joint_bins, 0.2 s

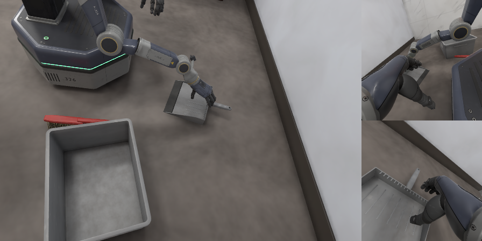R joints 18 30 -24 44 -7 -31 27, 636 -279 94, 12 -3 -99, 96 -26 12, 80, tips 15 0 125, 21 95 125, 4 94 125, -12 95 122, -28 96 106. L joints -11 -2 20 113 63 -99 -44, 322 52 318, -21 -47 -86, -50 80 -32, 96, tips 15 12 123, 21 -106 124, 4 -106 125, -13 -107 122, -28 -104 102. Torso joints 7. Camera 363 -951 921, 16 53 -83, 98 0 19

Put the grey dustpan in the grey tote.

127 129 128 126 128 129 129 212 128 128 128 128 128 128 128 128 128 128 128 128 128 128 128 128 128 128 128 128 128 128 255 128 128 128 128 128 128 128 128 128 128 128 128 128 128 128 128
